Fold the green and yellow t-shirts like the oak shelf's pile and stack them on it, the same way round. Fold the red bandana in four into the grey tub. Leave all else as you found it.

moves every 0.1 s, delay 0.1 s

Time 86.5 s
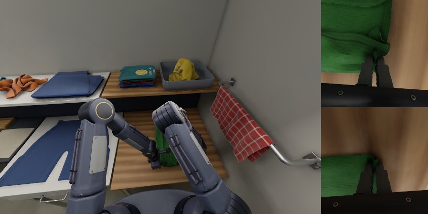C543 R532694324469595498508500400006e507573317 L499694321522598501508500400006e445571320 E495543

R500502503 L499502502
L499501501500500501495
hold
L500502500
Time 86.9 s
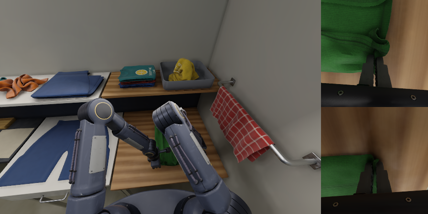C543 R532694325469595498508500400005e507574317 L499694322521598501508500400003e444571320 E495543

R500501500
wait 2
R501494493 L500493492
R502486486 L500486485
R502484480 L501483480
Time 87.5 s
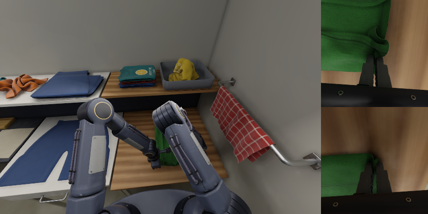C544 R532692323469595498508500400006e507573316 L499692320521598501508500400003e444570319 E495543

R502487478 L501487479
R502491478e499493493 L501491478
R502493478e499495495 L502493477
R502494476e500496496 L502494475
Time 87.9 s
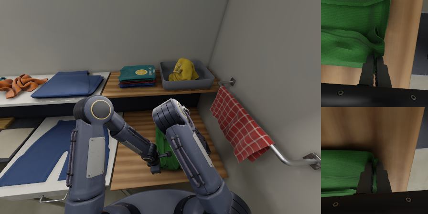C543 R533687315469595498508500400006e508567312 L499687312521598501508500400003e447563314 E495543

R503495475e501497498 L502496474
R503497473e501500500 L502497473
R502498474e501501502 L502498474
R501499482 L501499482
